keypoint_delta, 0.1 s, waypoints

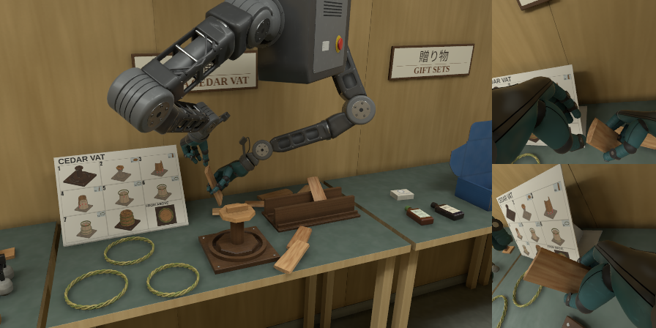R -117 541 1263, -51 51 -69, -62 34 71, 10, tips 15 34 124, 24 58 125, 7 59 124, -10 43 55. L -151 425 1239, 18 95 27, 70 7 -71, 26, tips 15 -26 124, 23 -68 126, 6 -67 125, -10 -40 66. Base. Camera 692, 0 33 94, 100 1 0

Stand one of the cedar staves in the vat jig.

R500501500495503507506496493t501507497i500499499m499493497r500500500 L514504486461510502491488527t500500500i500500500m500500500r500500500 B500500500
